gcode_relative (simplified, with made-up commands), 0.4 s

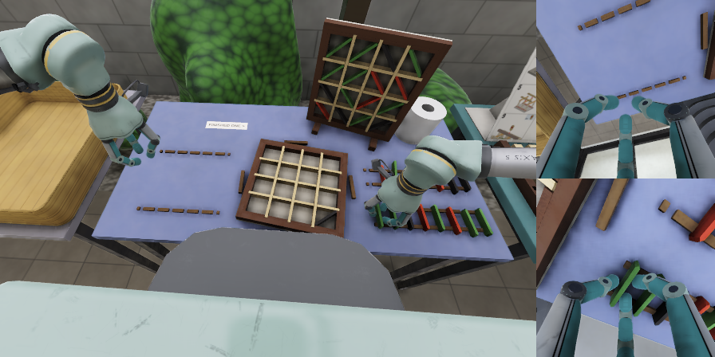R 373 -285 22, 0 0 -100, 1 -100 0, 21, tips 0 -19 147, 15 9 147, -16 9 147. L 414 327 176, 0 0 -100, 21 -98 0, 21, tips 0 18 147, 17 -9 147, -16 -9 147. Base. Camera 95 5 599, 54 4 -84, 7 -100 0

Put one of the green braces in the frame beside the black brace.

T1 G91 G1 X0.0 Y0.0 Z0.0 A0.0 B0.0 C0.0 S5.3
T1 M100 (thumb) 0.0 9.6 0.1
T1 M100 (index) -7.6 -4.7 -0.5
T1 M100 (middle) 7.2 -4.3 0.3
T2 G91 G1 X0.0 Y0.0 Z0.0 A0.0 B0.0 C0.0 S20.5
